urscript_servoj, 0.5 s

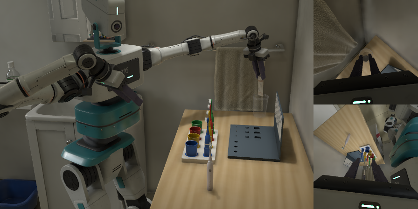R joints 134 81 -101 128 -43 72 -29, 322 -165 375, 12 68 -72, -99 17 -1, 46. L joints 95 73 -79 44 -114 87 -136, 432 781 234, 11 33 -94, 96 -27 2, 22. Torso joints 378. Base. Camera 1112 -1115 816, -55 76 -35, 82 58 -4
servoj([2.3465, 1.4085, -1.7699, 2.2268, -0.7551, 1.2581, -0.5051]) # right
rq_move(163) # right
servoj([1.6663, 1.2782, -1.3858, 0.7761, -1.9872, 1.5114, -2.3811]) # left
rq_move(211) # left
set_torso([0.378])
set_base([0.000, 0.000, 0.0000])

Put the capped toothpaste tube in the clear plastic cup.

servoj([1.4628, 1.3269, -1.4097, 0.8440, -1.8710, 1.3308, -2.3112]) # left
rq_move(231) # left
set_base([0.000, 0.000, 0.0003])
